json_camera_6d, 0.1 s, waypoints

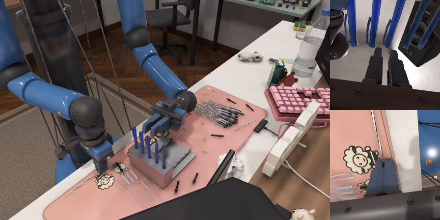R -192 174 740, -1 77 64, -72 -45 53, 3. L -39 50 643, -49 34 -81, 86 33 -38, 14. Base. Camera 1375, 1 -77 -64
{"right": {"position": [-0.192, 0.174, 0.740], "rotation": [-0.698, 0.456, -0.551, -0.716, -0.452, 0.532], "gripper": 0.003}, "left": {"position": [-0.039, 0.050, 0.643], "rotation": [-0.136, 0.880, 0.455, 0.864, 0.331, -0.381], "gripper": 0.014}, "base": [0.000, 0.000, 0.000]}

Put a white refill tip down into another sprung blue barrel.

{"right": {"position": [-0.192, 0.176, 0.742], "rotation": [-0.687, 0.465, -0.559, -0.727, -0.443, 0.525], "gripper": 0.001}, "left": {"position": [-0.038, 0.050, 0.642], "rotation": [-0.128, 0.880, 0.457, 0.863, 0.326, -0.385], "gripper": 0.014}, "base": [0.000, 0.000, 0.000]}
